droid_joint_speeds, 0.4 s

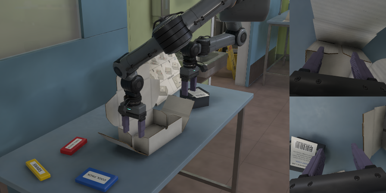R joints -22 22 -43 125 1 -94 79, 191 -89 980, 0 0 -100, 54 84 0, 66. L joints 61 45 -99 90 -59 -21 10, 419 269 937, 0 0 -100, 86 -51 0, 66. Torso joints 658. Base. Camera 252 1482 1574, 9 -92 -37, -100 -9 -2

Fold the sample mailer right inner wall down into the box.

[0.13, -0.11, -0.08, -0.18, 0.01, 0.02, 0.03, 0.30, 0.00, 0.00, 0.00, 0.00, 0.00, 0.00, 0.00, 0.28, 0.000, 0.000, 0.000, 0.000]
